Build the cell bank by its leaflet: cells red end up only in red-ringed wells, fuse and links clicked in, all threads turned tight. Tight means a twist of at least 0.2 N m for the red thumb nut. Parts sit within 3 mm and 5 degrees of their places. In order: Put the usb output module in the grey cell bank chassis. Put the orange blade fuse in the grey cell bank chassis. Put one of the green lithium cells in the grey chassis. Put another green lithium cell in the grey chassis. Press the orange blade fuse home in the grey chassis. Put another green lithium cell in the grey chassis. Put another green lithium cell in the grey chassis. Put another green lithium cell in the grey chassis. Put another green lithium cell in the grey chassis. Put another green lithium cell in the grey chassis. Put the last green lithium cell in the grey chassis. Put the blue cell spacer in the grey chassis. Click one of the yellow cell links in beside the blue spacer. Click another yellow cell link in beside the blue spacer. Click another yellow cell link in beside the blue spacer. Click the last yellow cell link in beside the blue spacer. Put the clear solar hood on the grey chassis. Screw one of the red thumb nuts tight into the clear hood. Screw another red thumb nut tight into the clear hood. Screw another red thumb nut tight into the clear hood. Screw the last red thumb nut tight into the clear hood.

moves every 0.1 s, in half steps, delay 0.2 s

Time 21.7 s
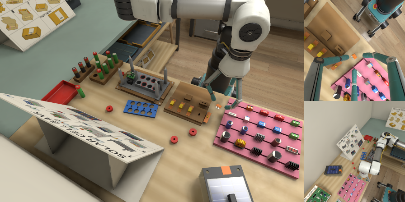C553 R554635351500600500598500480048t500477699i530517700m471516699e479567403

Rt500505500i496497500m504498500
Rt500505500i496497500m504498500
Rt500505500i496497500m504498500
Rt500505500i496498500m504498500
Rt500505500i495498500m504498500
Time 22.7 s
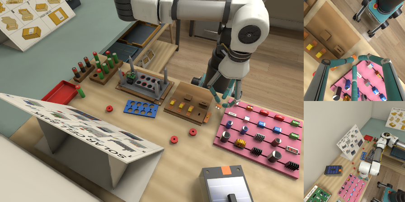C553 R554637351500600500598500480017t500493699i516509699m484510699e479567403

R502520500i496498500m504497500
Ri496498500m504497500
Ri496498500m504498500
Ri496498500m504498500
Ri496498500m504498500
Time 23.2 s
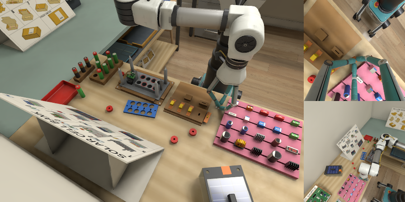C553 R554643351500600500598500480004t500498699i510506699m490506699e479571404

Ri495497500m504497500
R504500502500510500500i495497500m501500500
R503500504500524500500i494497499
R503502508500540500500t500504498i493497497m507496497
R505502511500552500500t500509497i488494495m513493495
R504502513500564500500t500512495i484491492m517490492e493502505
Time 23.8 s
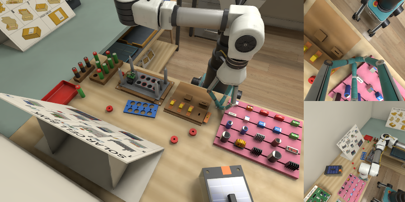C553 R554643351500600500597500477001t500497700i507504701m491505700e479571404

R506500515500570500500m516491493
R506500517500576500500
R506500517500580500500
R504500517500584500500
R504500517502586500500
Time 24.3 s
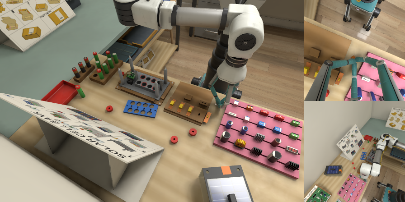C553 R555643353500600499582500442000t500499698i506504700m493504699e479572404

R504500515502586500500
R504500515500586500500
R504500515500582500500e493502507
R504500515500580500500
R504500515500574500500
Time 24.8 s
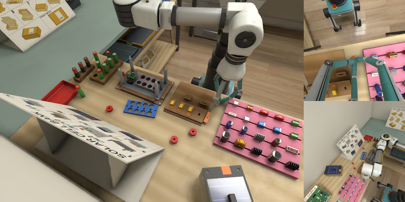C553 R555643356500600500530500405000t500499698i506504700m493504699e478574405

R504500513500570500500
R504500513500562500500
R503500510500554500500
R503500508500536500500
R503500504500520500500
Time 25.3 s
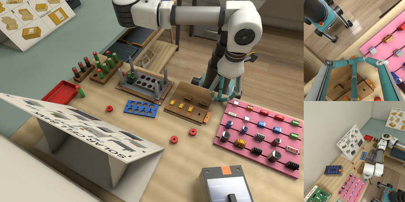C553 R556643358500600500479500402000t500499698i506504700m493504699e477574406

hold
hold
hold
hold
R504496502
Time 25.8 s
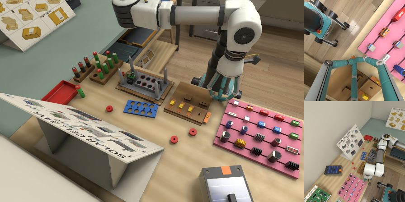C553 R556643359500600500463500407000t500499698i506504700m493504699e477575406

R504492502
R502480500
R502466500
R502450500
R504442500
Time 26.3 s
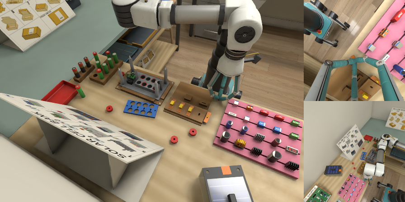C553 R556641359500600500464500407000t500499698i506504700m494504699e477574406

R504454500
R502472502
R502488500
Rt500506498i490493496m510494496
Rt500502499i495497498m505497498
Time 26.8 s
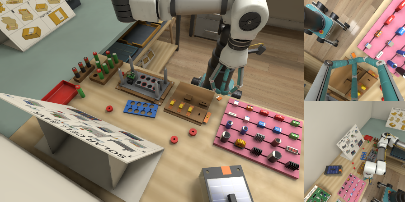C553 R556633359500600500464500407000t500499698i506504700m494504699e477570406

hold
Rt500497501i499499500m501500500
Rt500474507i519511506m481511506
Rt500454508i533519507m456526507
Rt500424502i564537502m442534505
Rt500436495m456526498
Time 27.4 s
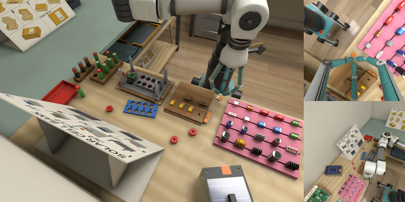C553 R556633359500600500464500407025t500482704i516510704m483510703e477569406

Rt500457493i542524492m464521492
Rt500482495
Rt500494498i510505496m487507495
hold
R502486502t500505500i495497500m504497500
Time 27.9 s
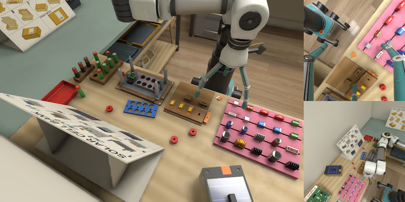C553 R556633359500600500464500407175t500405700i581547701m420547701e477569406

R502466500t500511500i490495500m510494500
R504454499504494502500t500512500i490495500m510494500
R509456495509482507500t500511499i491495499m509495499
R513468492515468510500t500511500i491495500m510494500e534454470
R516480488519458512500t500512500i491494500m510494500e545440463
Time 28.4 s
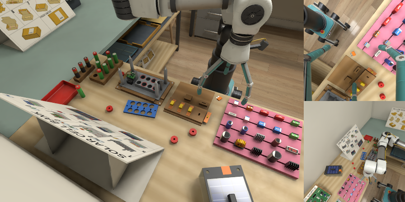C553 R556628359500600501465501406156t500416700i573543700m427542700e477567405

R516488486523452513500t500513500i490494500m511494500e551436462
R516494486525450511500t500512500i491494500m510494500e559436461
R516500484525450511500t500512500i490495500m510494500e563444462
R518502484527450509500t500512500i490494500m511494500e567444464
R518506486527450507500t500512500i490494500m511494500e569456464
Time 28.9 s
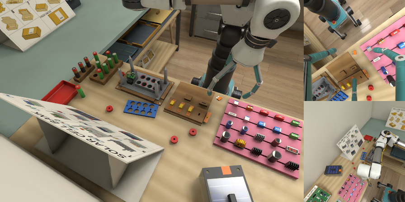C553 R557625358491599512491511401122t500434699i559534700m442534699e486556398

R516508486530450506500t500512500i490494500m511494500e571462466
R514510488530450504500t500512500i490494500m510494500e572466469
R511512489532452502500t500512490i490494500m510494494e574468471
R511514491532452502500t500512479i490494490m510494484e576466475
R509516495534454500500t500512470i489494480m510494474e576478475
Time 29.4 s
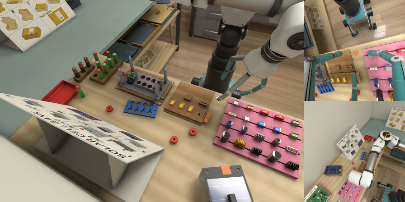C553 R560627355479594527527533410081t500456699i542524700m460523699e501547391

R506522499530458500500t500511479i490494470m510494475e565486480
R500530504524466499500t500511489i491495478m509495484e548498484
R492540513516478498500t500503498i492495488m507496494e524510489
R485548520510488499500t500504500i498499497m502499499
R483554526t500502500i496498499m503498500
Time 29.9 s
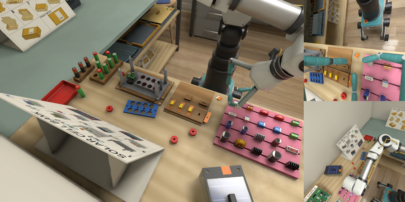C553 R560630355470587538550549428043t500474668i525514670m476514669e515542386

R480554528t500503499i498499499m502499499
R485544522t500506496i492495496m508495496
R492528515t500501500i499500500m501499500
R497512508t500499501i500500501m499501501
hold
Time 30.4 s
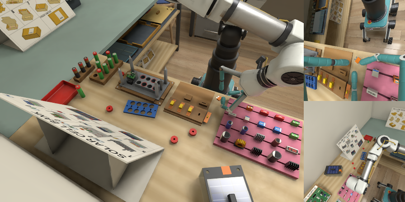C553 R556641360468586541553552433026t500481665i517510665m484509665e513546385

hold
hold
R497520512
R494538519
R491546523
R492538519
